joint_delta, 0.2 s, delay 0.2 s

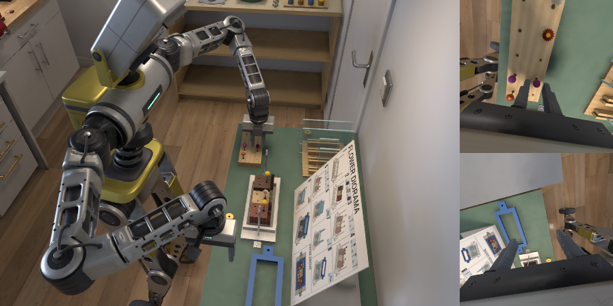R joints 80 70 -74 118 90 -98 129, 378 -299 234, 0 -1 -100, -99 -14 0, 78. L joints 81 66 -111 118 -108 67 -25, 346 279 64, 0 0 -100, 99 15 0, 25. Torso joints 468. Base. Camera 581 -750 1065, -23 67 -71, 95 30 -2

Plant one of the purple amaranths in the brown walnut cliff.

L503491475488493479503500
